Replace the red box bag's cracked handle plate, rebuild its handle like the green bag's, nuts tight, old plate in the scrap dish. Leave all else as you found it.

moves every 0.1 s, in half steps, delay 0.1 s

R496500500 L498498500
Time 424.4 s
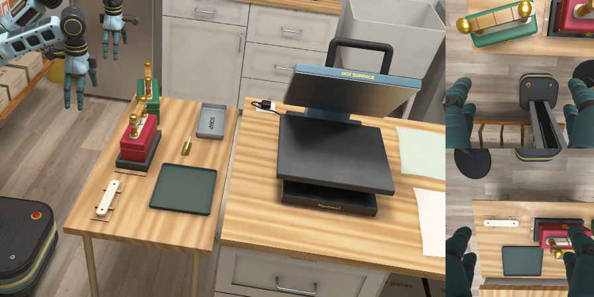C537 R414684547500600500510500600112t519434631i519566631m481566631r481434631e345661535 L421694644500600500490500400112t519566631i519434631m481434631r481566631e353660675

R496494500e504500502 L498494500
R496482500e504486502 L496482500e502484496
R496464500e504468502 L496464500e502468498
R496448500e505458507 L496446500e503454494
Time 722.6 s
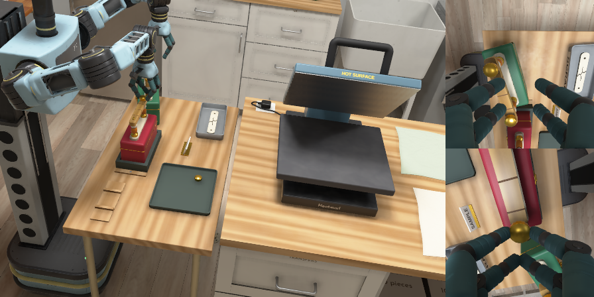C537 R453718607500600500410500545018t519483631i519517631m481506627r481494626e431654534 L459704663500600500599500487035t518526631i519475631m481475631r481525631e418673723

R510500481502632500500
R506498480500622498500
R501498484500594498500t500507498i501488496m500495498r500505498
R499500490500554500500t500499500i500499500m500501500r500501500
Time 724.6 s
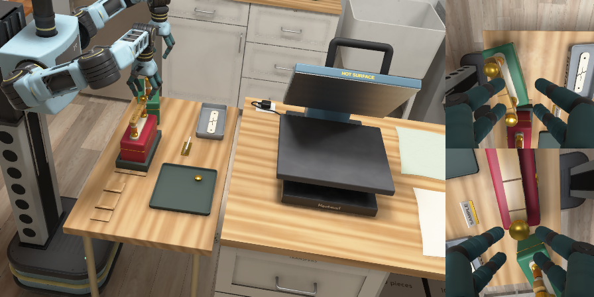C537 R451716607500600500401500517036t518474631i519526631m481525631r481474631e432655533 L458704663500600500599500487035t518526631i519475631m481475631r481525631e418673723

R477500490500352500500e506522482
R477500486500354500500
R482498480500354500500
R486498479500354500500
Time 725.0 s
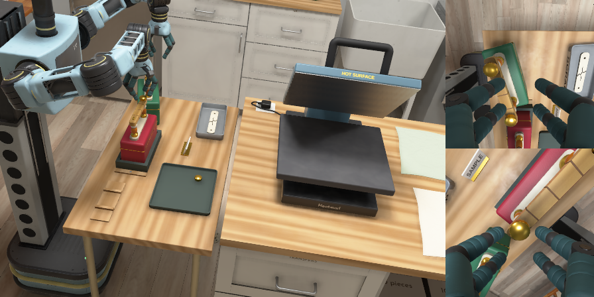C537 R448716606500600500425500434036t518474631i519526631m481525631r481474631e433659531 L458704663500600500599500487035t518526631i519475631m481475631r481525631e418673723

R490498475500354500500
R496500476498354500500
R500500476498354500500
R506500476498352500500
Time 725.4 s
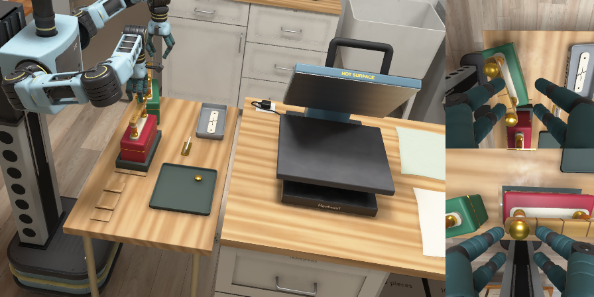C537 R446716602500600500503500400036t518474631i519526631m481525631r481474631e434665527 L458704663500600500599500487035t518526631i519475631m481475631r481525631e418673723

R510500479500352502500
R514500481500352500500e501520488
R517500486500354500500
R519498492500354500500
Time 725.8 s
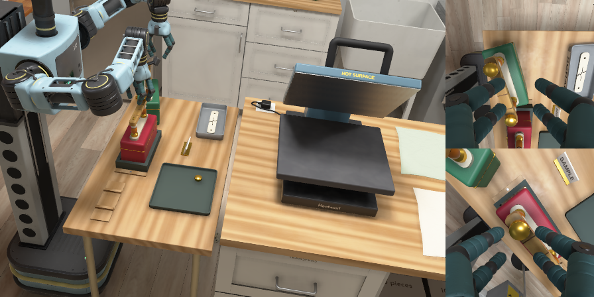C537 R448716599500600500579500439036t518474631i519526631m481525631r481474631e434670524 L459704663500600500599500487035t518526631i519475631m481475631r481525631e418673723

R520500496500354500500
R520502502500352500500
R520504506500358500500
R515510507500368500500
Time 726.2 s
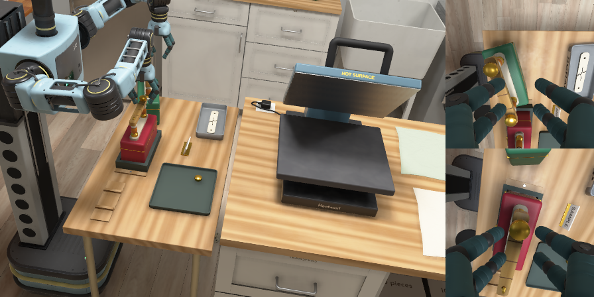C537 R452716598500600500597500523036t518474631i519526631m481525631r481474631e435673524 L458704663500600500599500487035t518526631i519475631m481475631r481525631e418673723

R509510507500398498500
R504506504500440498500
hold
hold
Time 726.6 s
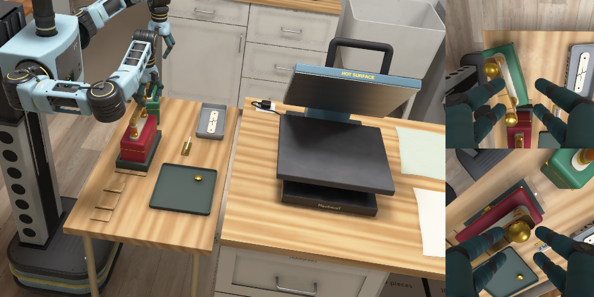C537 R454718599500600500567500575036t518474631i519526631m481525631r481474631e436676526 L459704663500600500599500487035t518526631i519475631m481475631r481525631e418673723

hold
R498500498500500500500
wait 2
Rt500506500i500494500m500495500r500506500
Rt500512500i500488500m500489500r500512500
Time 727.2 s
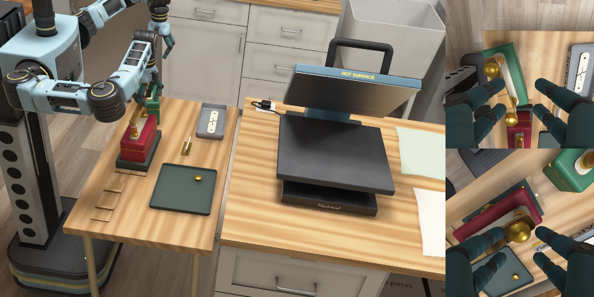C537 R454718600500600500562500579036t518474631i519526631m481525631r481474631e436676526 L459704663500600500599500487035t518526631i519475631m481475631r481525631e418673723

Rt500502500i500498500m500498500r500502500
Rt500506498i500490497m500490497r500510497
Rt500510496i500483494m500484494r500516494
Rt500516494i500476490m500477491r500523490
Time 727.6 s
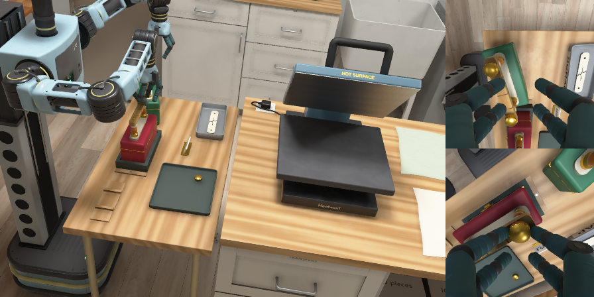C537 R454718600500600500562500579021t518482630i519519631m481517630r481484630e436676526 L458704663500600500599500487035t518526631i519475631m481475631r481525631e418673723

R496498498500506500500m500483493
R493498493500538500500r500510496
R487498491500576500500m500491496
R481498488500612500500e493484487
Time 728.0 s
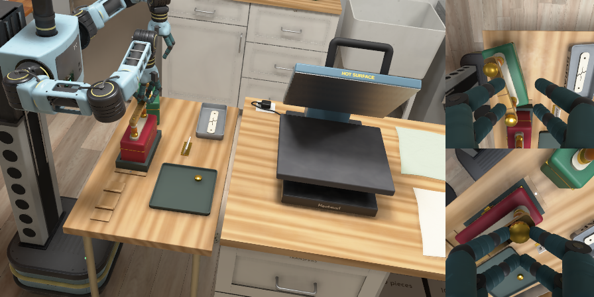C537 R454718599500600500571500570018t518483630i519517630m481506626r481494627e436676526 L459704663500600500599500487035t518526631i519475631m481475631r481525631e418673723

R477498490500632500500
R474498494500642500500
R474496498500646500500
R476498502500646500500
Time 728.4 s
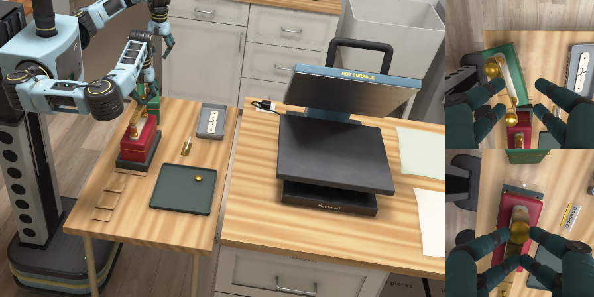C537 R451718598500600500599500511018t518483630i519517630m481506627r481495627e435673524 L459704663500600500599500487035t518526631i519475631m481475631r481525631e418673723

R477498508500646500500
R479498512500646498500
R483498514502648498500e497472512
R486496519502648498500
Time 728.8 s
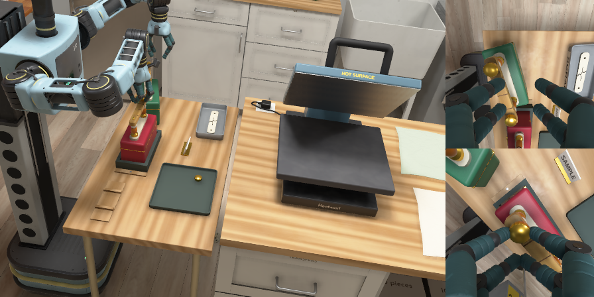C537 R447718600500600499564499423018t518483630i519517630m481506627r481495627e434670525 L458704663500600500599500487035t518526631i519475631m481475631r481525631e418673723

R492496521502648500500
R498496522502646500500
R502496520500646500500
R506498519500646500500
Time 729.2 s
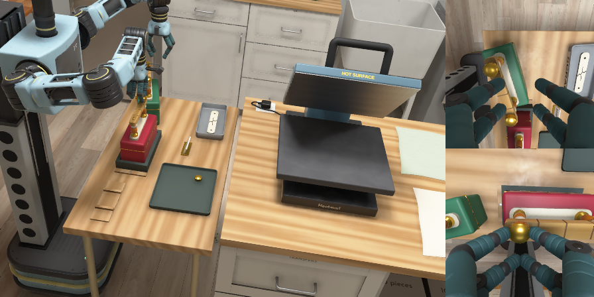C537 R446718603500600500481500402018t518483630i519517630m481506627r481495627e434665527 L459704663500600500599500487035t518526631i519475631m481475631r481525631e418673723

R510496517500646498500
R513496513500646498500e494470520
R517496510500648498500e492468517
R520496504500648498500
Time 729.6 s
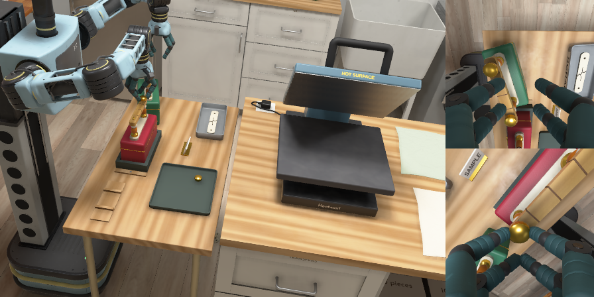C537 R448718607500600500412500452018t518483630i519517630m481506627r481495627e434661531 L459704663500600500599500487035t518526631i519475631m481475631r481525631e418673723

R520496500500646498500
R519496494500646500500
R519496490500646500500
R515496485500646500500
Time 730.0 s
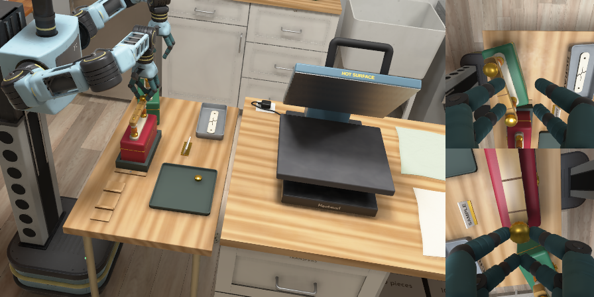C537 R452718607500600500404500527018t518483630i519517630m481506627r481495627e432657533 L459704663500600500599500487035t518526631i519475631m481475631r481525631e418673723

R514496481500644498500
R510496479500636498500
R506496480500620500500t500510496i500483493m500493496r500507496
R501496486500582500500t500504499i500494498m500498499r500502499e488478501
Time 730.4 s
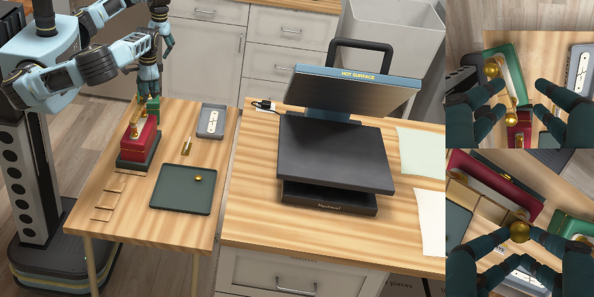C537 R455718604500600500466500594018t518483630i519517630m481506627r481495627e430652533 L459704663500600500599500487035t518526631i519475631m481475631r481525631e418673723

R499496492t500499500i500501500m500501500r500499500
Rt500497500i500503500m500503500r500497500
Rt500495500i500505500m500505500r500495500
Rt500491500i500508500m500513502r500486502
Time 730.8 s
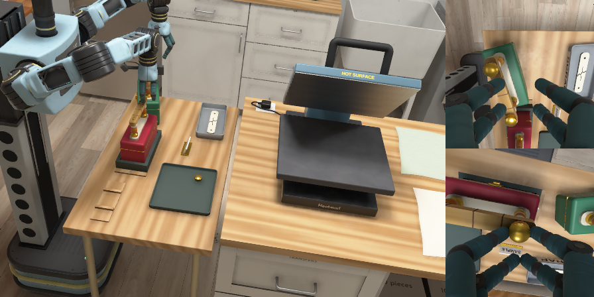C537 R455718603500600500492500600022t518481630i519519631m481508627r481493627e428649532 L458704663500600500599500487035t518526631i519475631m481475631r481525631e418673723

Rt500493500i500506500m500514503r500485503
Rt500497500i500503500m500513503r500487503
R496498498500494500500m500508502r500492502
R496492504500468500500r500495501
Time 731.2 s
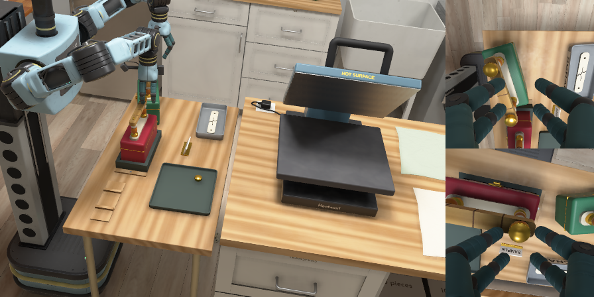C537 R455718603500600500492500600037t518473630i519526631m481521629r481479630e428649532 L459704663500600500599500487035t518526631i519475631m481475631r481525631e418673723

R495486510500434500500t500501501m500503501
R493488513500402500500
R489494515500380500500
R485498515500368500500
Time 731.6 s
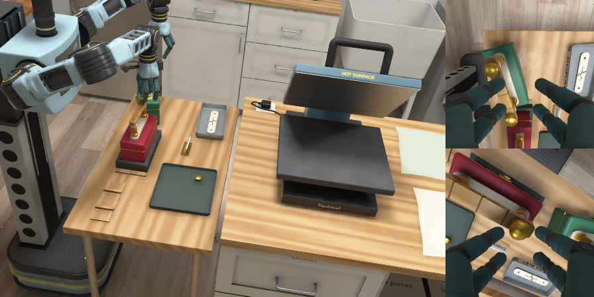C537 R455716605500600500453500588035t518474631i519526631m481525631r481475631e429651533 L458704663500600500599500487035t518526631i519475631m481475631r481525631e418673723

R481500512500364500500
R479498508500364500500
R476500504500364500500
R476500500500364500500
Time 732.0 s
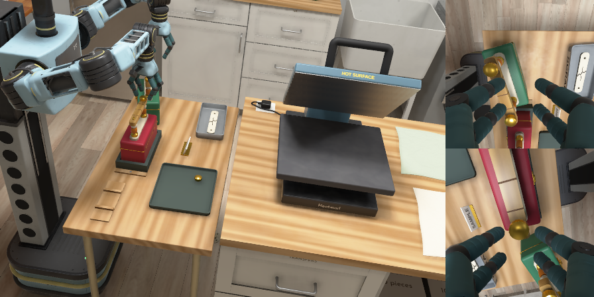C537 R452716607500600500403500526035t518474631i519526631m481526631r481475631e432656533 L458704663500600500599500487035t518526631i519475631m481475631r481525631e418673723

R476500496500364500500
R479498492500364500500
R479498488500364500500
R482498482500364500500e502520482
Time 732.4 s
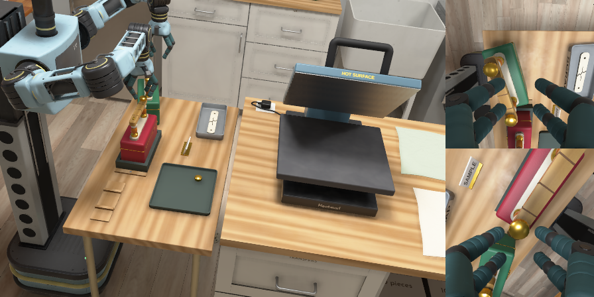C537 R448716606500600500415500447035t518474631i519526631m481526631r481474631e434660532 L458704663500600500599500487035t518526631i519475631m481475631r481525631e418673723

R484500480500362500500e502520482
R490500479500362500500
R492500477500364500500
R498500476500364500500
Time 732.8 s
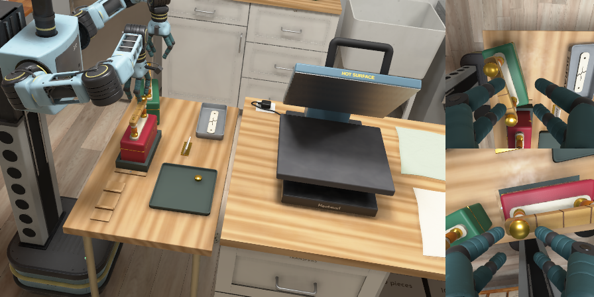C537 R446716603500600500482500402035t518474631i519526631m481526631r481474631e434664528 L458704663500600500599500487035t518526631i519475631m481475631r481525631e418673723

R502500476500364500500
R506498478500364500500
R510498481498364500500
R514500483498364500500
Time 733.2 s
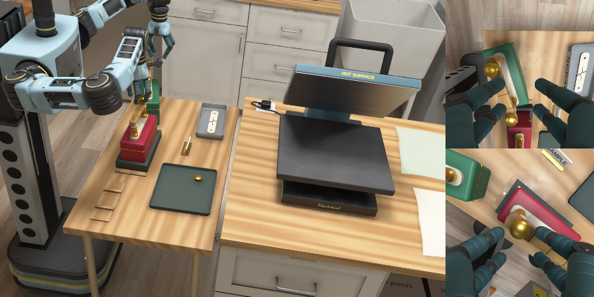C537 R447716600500600500559500419035t518474631i519526631m481526631r481474631e434669525 L458704662500600500599500487035t518526631i519475631m481475631r481525631e418673723

R517500488500362500500e502516496
R519500492500362500500
R518498496500362500500
R518502500500364500500
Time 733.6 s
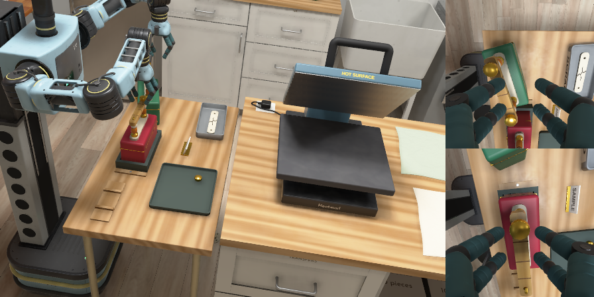C537 R450716598500600500599500489035t518474631i519526631m481526631r481474631e435672524 L459704663500600500599500487035t518526631i519475631m481475631r481525631e418673723

R518504504500366500500
R515508507500374500500
R513508509500388500500
R507506507500424500500
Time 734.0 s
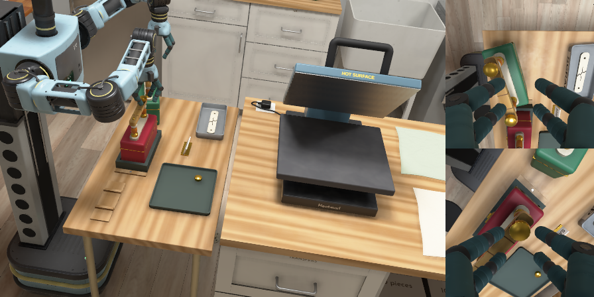C537 R454717599500600500578500562035t518474631i519526631m481526631r481474631e436675526 L459704663500600500599500487035t518526631i519475631m481475631r481525631e418673723

R502504502
hold
hold
hold
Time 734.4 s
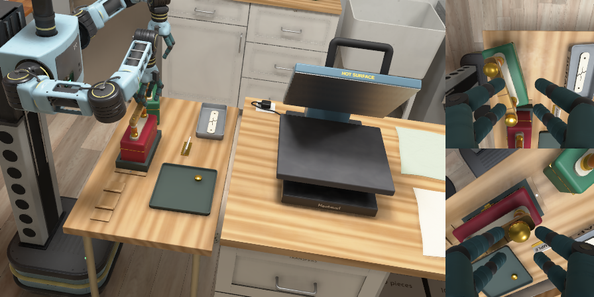C537 R454718600500600500560500580035t518474631i519526631m481526631r481474631e436677527 L458704663500600500599500487035t518526631i519475631m481475631r481525631e418673723

Rt500507500i500495500m500494500r500505500
Rt500512500i500489500m500488500r500511500
Rt500504500i500497500m500496500r500503500
Rt500507497i500490497m500490497r500510497
Rt500512494i500481492m500482492r500518492
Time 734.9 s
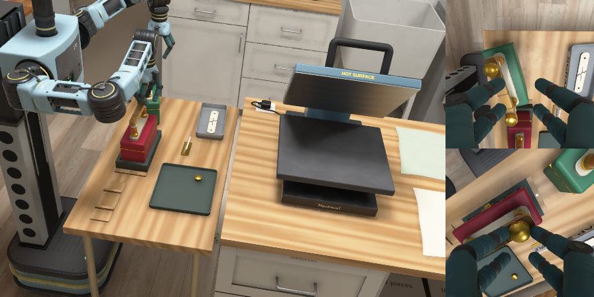C537 R454718600500600500561500580022t518482632i519520631m481519631r481480631e436677527 L458704663500600500599500487035t518526631i519475631m481475631r481525631e418673723

Rt500520491i500470486m500472486r500528486
R496498498500506498500i500471485r500523488
R493496493500538498500t500520491i500470485m500484491r500516492
R487496491500576500500r500516492
